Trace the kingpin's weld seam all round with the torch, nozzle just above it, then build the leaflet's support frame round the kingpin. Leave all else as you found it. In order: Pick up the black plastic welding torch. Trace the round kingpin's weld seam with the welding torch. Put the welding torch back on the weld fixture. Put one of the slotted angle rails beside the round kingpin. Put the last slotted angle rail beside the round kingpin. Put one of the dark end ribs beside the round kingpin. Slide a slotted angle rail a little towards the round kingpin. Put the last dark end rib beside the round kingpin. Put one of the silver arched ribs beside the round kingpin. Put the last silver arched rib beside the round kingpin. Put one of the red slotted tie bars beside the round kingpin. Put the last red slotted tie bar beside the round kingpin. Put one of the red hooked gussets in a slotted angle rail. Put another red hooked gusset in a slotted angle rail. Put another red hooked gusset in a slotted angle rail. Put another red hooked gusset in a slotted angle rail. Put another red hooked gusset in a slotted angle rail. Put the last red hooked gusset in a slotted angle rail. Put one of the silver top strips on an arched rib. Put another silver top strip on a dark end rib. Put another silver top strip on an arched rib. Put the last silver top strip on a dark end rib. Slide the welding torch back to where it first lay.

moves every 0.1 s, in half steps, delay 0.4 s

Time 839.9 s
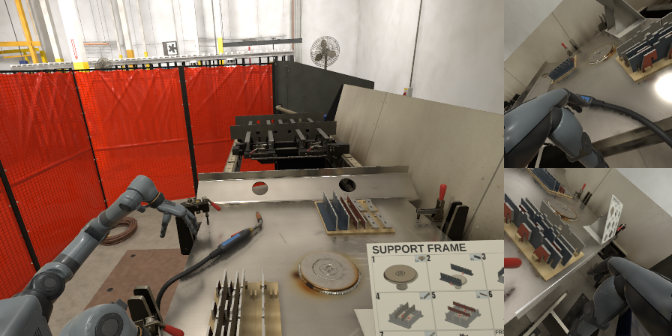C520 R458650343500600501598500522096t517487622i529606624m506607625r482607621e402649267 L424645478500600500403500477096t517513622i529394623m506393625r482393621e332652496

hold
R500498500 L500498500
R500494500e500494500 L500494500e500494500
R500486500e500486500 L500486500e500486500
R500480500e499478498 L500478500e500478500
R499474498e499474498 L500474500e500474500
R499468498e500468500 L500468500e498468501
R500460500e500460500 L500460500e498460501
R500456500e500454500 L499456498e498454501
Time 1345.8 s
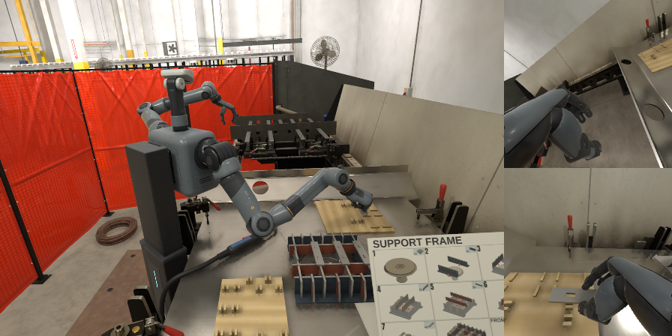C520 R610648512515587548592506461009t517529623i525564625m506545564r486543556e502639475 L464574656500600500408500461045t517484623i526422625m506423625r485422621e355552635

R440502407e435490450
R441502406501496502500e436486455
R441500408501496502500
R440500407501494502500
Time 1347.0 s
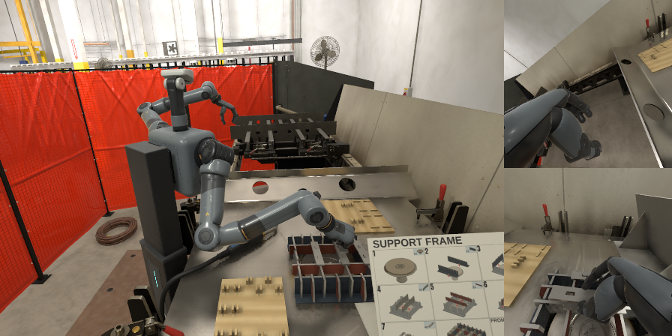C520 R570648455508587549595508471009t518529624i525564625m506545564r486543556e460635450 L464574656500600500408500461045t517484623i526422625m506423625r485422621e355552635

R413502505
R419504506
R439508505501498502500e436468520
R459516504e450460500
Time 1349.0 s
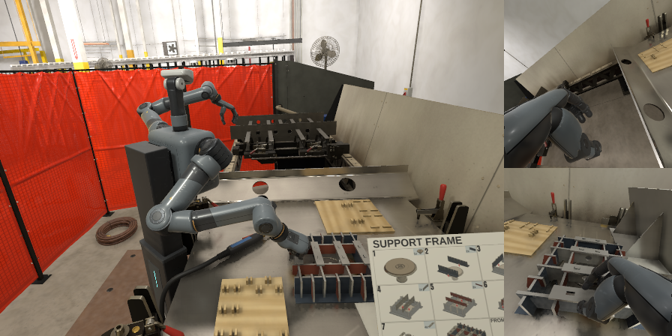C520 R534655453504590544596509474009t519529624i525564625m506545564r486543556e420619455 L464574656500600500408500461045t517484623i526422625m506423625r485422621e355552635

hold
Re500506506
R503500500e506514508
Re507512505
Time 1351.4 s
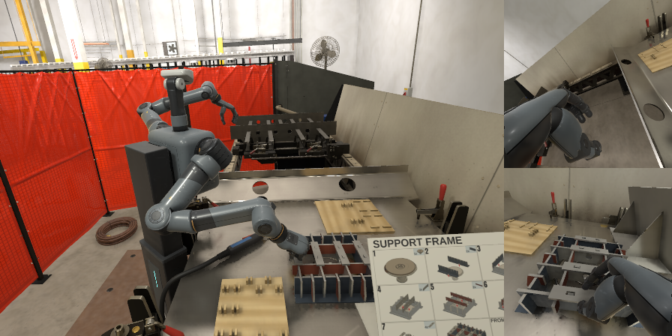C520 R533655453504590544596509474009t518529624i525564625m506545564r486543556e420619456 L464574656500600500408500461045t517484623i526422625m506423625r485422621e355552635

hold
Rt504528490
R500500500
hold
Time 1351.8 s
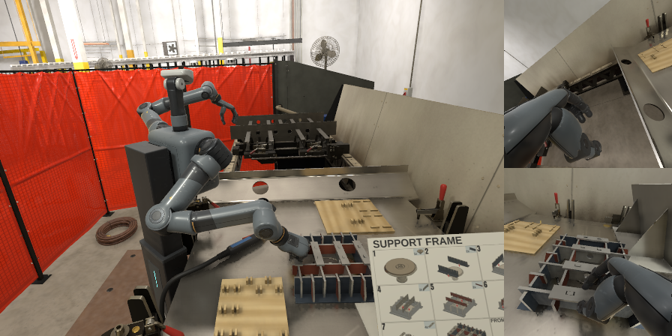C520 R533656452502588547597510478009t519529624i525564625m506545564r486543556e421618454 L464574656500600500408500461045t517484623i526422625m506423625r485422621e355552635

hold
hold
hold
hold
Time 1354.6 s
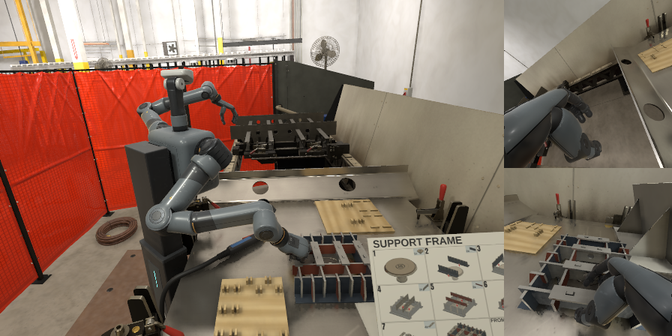C520 R533657452502588548597510479026t517517624i526575625m506543573r487541564e421618454 L464574656500600500408500461045t517484623i526422625m506423625r485422621e355552635

R511470517499486496500
R510482521498476494500
R509490524496468493500
R510494528497464490500
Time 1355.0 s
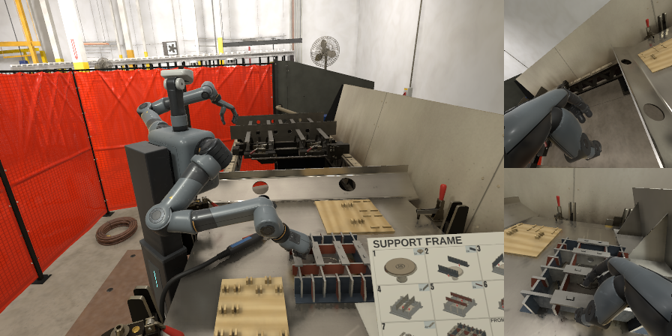C520 R534652453501588548598509480026t517517624i526575625m506543574r487540566e421618452 L464574656500600500408500461045t517484623i526422625m506423625r485422621e355552635

R510494531497464490500
R510492533497464490500
R510492533497464490500
R510492533497464490500
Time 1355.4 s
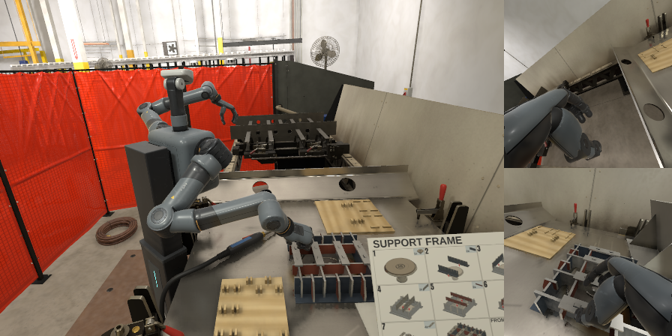C520 R536648458496589545600505499026t517517624i526575625m506543574r487540566e424616448 L464574656500600500408500461045t517484623i526422625m506423625r485422621e355552635

R510494533495464491500e534508484
R509494532495466491500e539522496
R510494533497464490500e541530502
R510494533497464490500e543520495
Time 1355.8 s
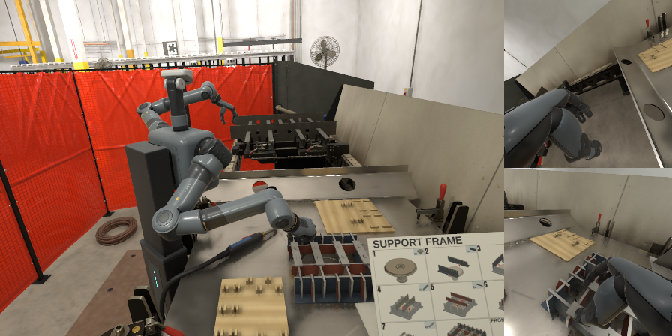C520 R538647465491591541597498526026t517517624i526575625m506543574r487540566e430616444 L464574656500600500408500461045t517484623i526422625m506423625r485422621e355552635

R510492533496464493500
R510494533496466493500
R510494533497466490500
R509494532497464490500
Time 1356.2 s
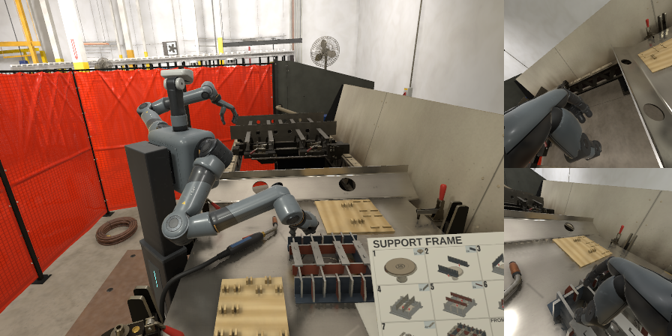C520 R540646472487593535586492550026t517517624i526575625m506543574r487540566e437620442 L464574656500600500408500461045t517484623i526422625m506423625r485422621e355552635

R510492533497464490500
R508494535495464491500
R508494535495464491500
R510492533497466490500
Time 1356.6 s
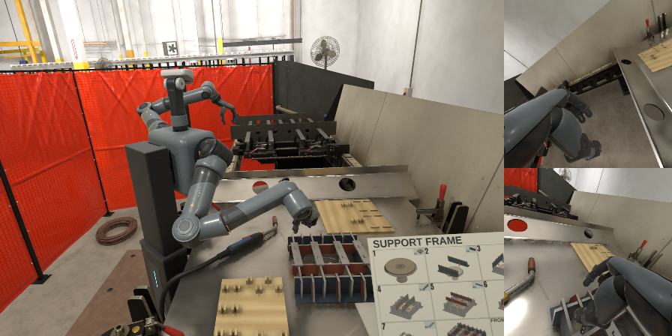C520 R541645479485595529569489571026t517517624i526575625m506543574r487540566e446621439 L464574656500600500408500461045t517484623i526422625m506423625r485422621e355552635

R509492532497466490500
R509494532495464491500
R508494535496464493500
R510492533498464491500e553488492
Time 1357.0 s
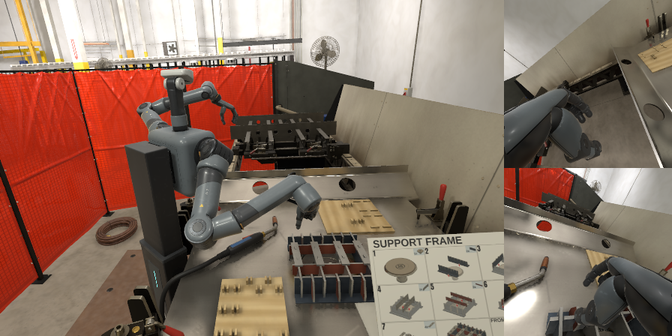C520 R543644486484596522547488587026t517517624i526575625m506543574r487540566e456621437 L464574656500600500408500461045t517484623i526422625m506423625r485422621e355552635

R509492532497466490500e551478489
R507494533497466490500e550480492
R507494533495464491500e554488499
R509492532495464491500
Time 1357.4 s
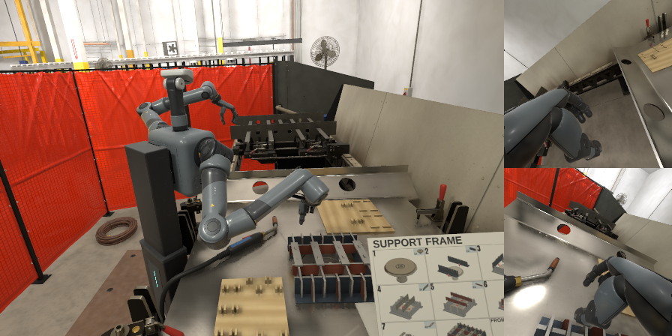C520 R545643493486598515522488597026t517517624i526575625m506543574r487540566e467621436 L464574656500600500408500461045t517484623i526422625m506423625r485422621e355552635

R508492535497466490500
R508494535497466490500
R507494533497464490500
R507494533495464491500
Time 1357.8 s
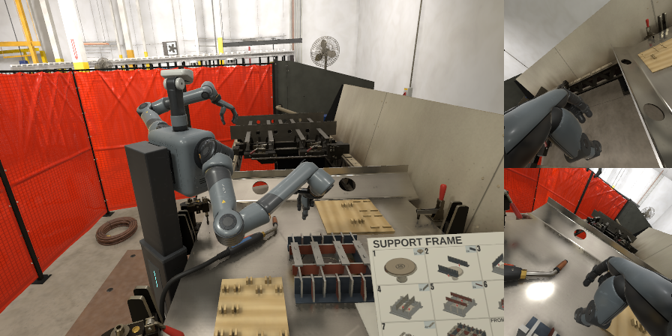C520 R547641500489599508494491599026t517517624i526575625m506543574r487540566e479617434 L464574656500600500408500461045t517484623i526422625m506423625r485422621e355552635

R507494533495466491500
R509494532497466490500
R507494530498468491500
R506494526496472493500
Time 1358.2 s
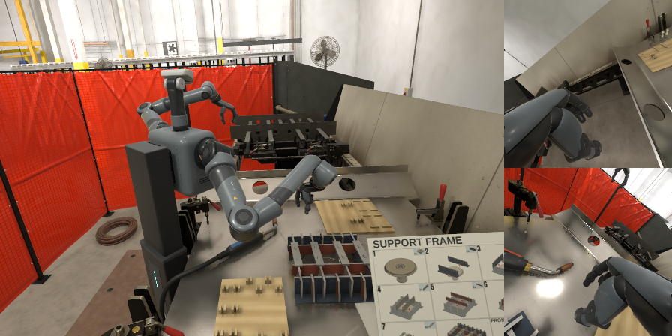C520 R549640507495600504468495595026t517517624i526575625m506543574r487540566e490615437 L464574656500600500408500461045t517484623i526422625m506423625r485422621e355552635

R504496520498478494500
R503496516499482496500
R502498509499488498500
R501498504
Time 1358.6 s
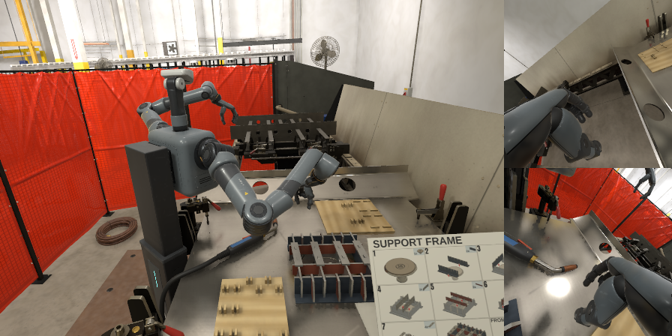C520 R550639514501600500446500584026t517517624i526575625m506543574r487540566e501612440 L464574656500600500408500461045t517484623i526422625m506423625r485422621e355552635

hold
hold
hold
hold
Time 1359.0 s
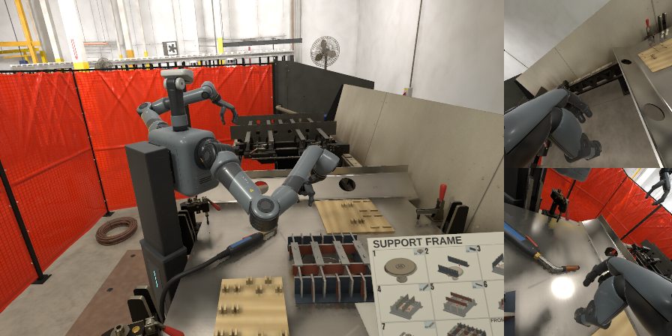C520 R551639517503600499436503577026t517517624i526575625m506543574r487540566e506611443 L464574656500600500408500461045t517484623i526422625m506423625r485422621e355552635

R500498500e499492496 L500496500
R500488500e499482496 L500486500e500488500
R500470500e499470498 L500470500e500472500
R499456498e500460500 L500456500e501460502
R499446498e500454500 L499446498e503456503
R500448500e500454500 L499448498e501456502
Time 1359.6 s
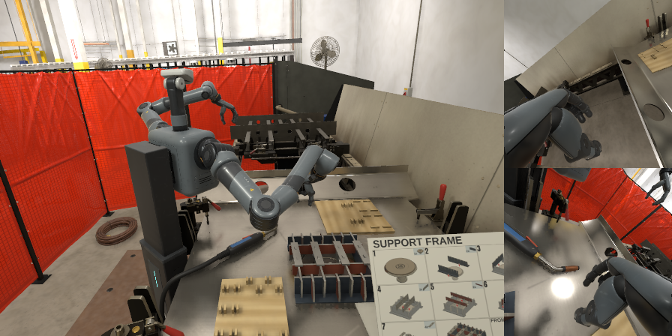C520 R551638517503600499436503577026t517517624i526575625m506543574r487540566e506610443 L464573656500600500408500461045t517484623i526422625m506423625r485422621e355552635

R500452500e500454500 L498454501e500454500
R500456500e499454498 L501456502e500454500
R500462500e499456498 L500460500e499454498
R500474500e497464500 L500474500e495460497
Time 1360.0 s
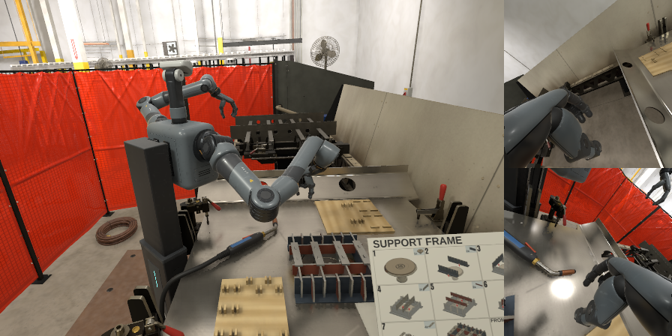C520 R551628517503600499436502577026t517517624i526575625m506543574r487540566e506602442 L464563656500600500408500461045t517484623i526422625m506423625r485422621e356544635

L499490498
R500498500
hold
L501498502
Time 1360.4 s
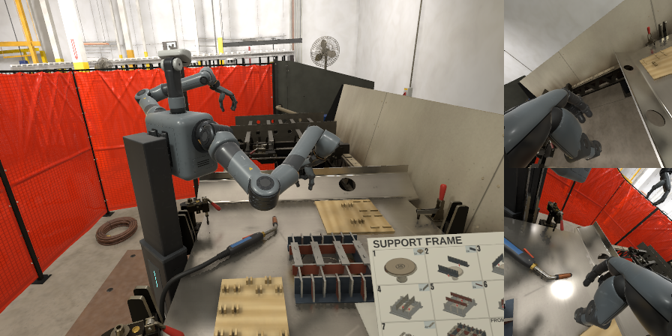C520 R551619517503600499436503577026t517517624i526575625m506543574r487540566e507592442 L464554656500600500408500461045t517484623i526422625m506423625r485422621e356534635

hold
B500500498
B500500491
B500500478
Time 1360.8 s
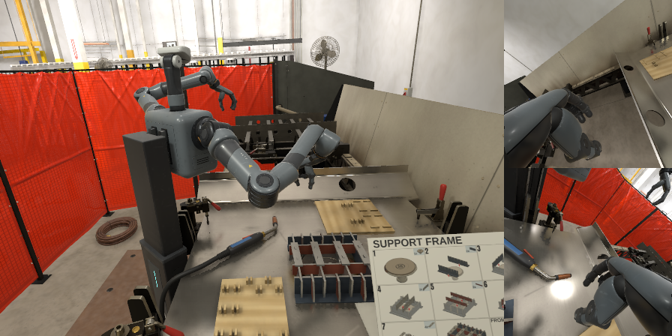C520 R551619517503600499437502577026t517517624i526575625m506543574r487540566e506590442 L464554656500600500408500461045t517484623i526422625m506423625r485422621e355532634

L502500499 B500500462
R502500496 L505500496 B500500449
B500500440
B500500432
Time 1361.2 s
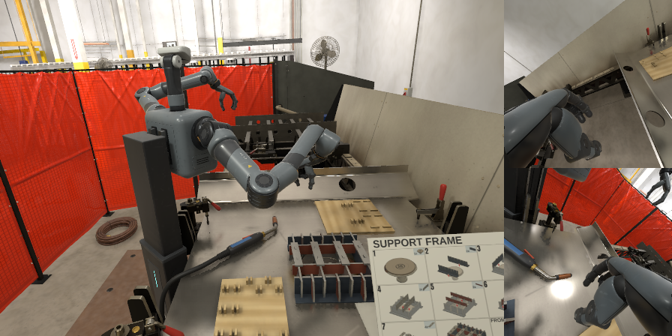C520 R551618515503600499438503578026t517517624i526575625m506543574r487540566e506590442 L466554656500600500407500463045t517484623i526422625m506423625r485422621e356532635

R497500497 L499498498 B501500423
L500498500 B502500418
B501500420
B500500425
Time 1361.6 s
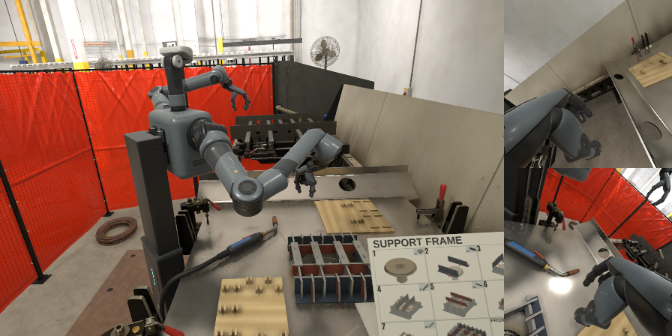C520 R548619495503600499450503586026t517517624i526575625m506543574r487540566e494590431 L485554647500600500403500477045t517484623i526422625m506423625r485422621e371532642

L500500500 B500500431
B499500441
B499500452
R497498503499500498500 L495500504 B499500465
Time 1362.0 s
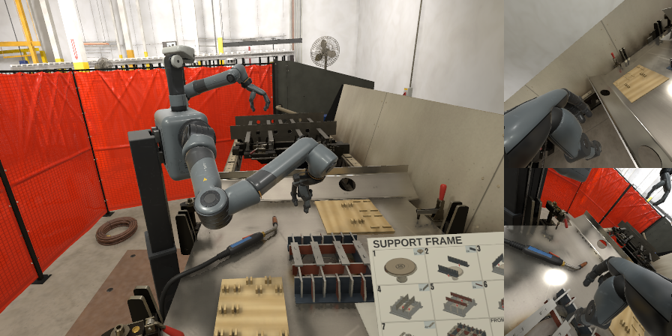C520 R539619466502600498471502596026t517517624i526575625m506543574r487540566e472590416 L512554628500600500400500499045t517484623i526422625m506423625r485422621e400532649

R500498506 L497500505 B500500478
B498500491
R504498505 L500500506 B491500497
B477500494
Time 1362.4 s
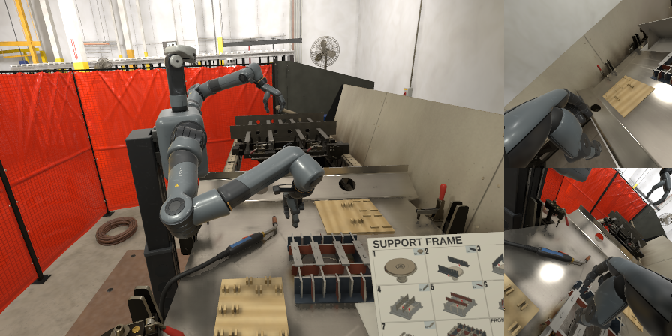C520 R528619446502600498487502599026t517517624i526575625m506543574r487540566e452590408 L528554610500600500401500516045t517484623i526422625m506423625r485422621e423532650

B463500487
B451500481
B444501478
R488498495 L488494495 B440501476
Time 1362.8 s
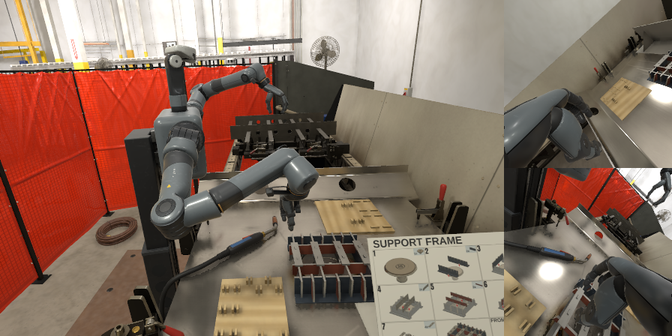C520 R524619443502600497490503599026t517517624i526575625m506543574r487540566e445590406 L529555608499600500402499519045t517484623i526422625m506423625r485422621e426532649

B442501477
B448501481
R511500507 L511506507 B458500485
B471500491
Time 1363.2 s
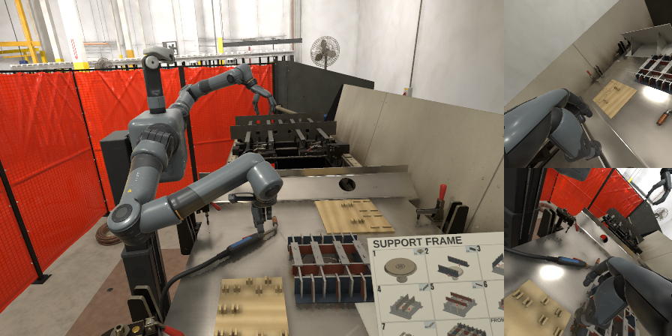C520 R497618433502600497495503600026t517517624i526575625m506543574r487540566e421590401 L511554597500600500403500524045t517484623i526422625m506423625r485422621e413532645

B486500496
R508504501
hold
hold
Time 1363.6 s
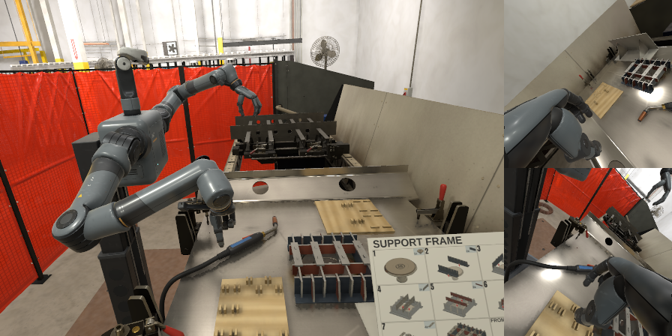C520 R472618425503600497501503600026t517517624i526575625m506543574r487540566e392590397 L494553588500600500404500529045t517484623i526422625m506423625r485422621e399532641

hold
hold
hold
hold
